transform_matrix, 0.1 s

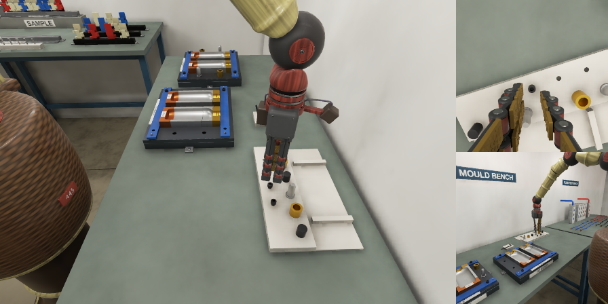R 695 58 84, -1 0 -100, 16 99 0, 24. Camera 629 -334 481, -7 74 -67, 100 9 -1
matrix: -0.987 0.158 -0.006 0.695 0.158 0.987 -0.001 0.058 0.006 -0.002 -1.000 0.084; gripper: 0.024

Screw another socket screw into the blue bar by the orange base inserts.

matrix: -0.987 0.160 -0.006 0.696 0.160 0.987 -0.001 0.058 0.006 -0.002 -1.000 0.082
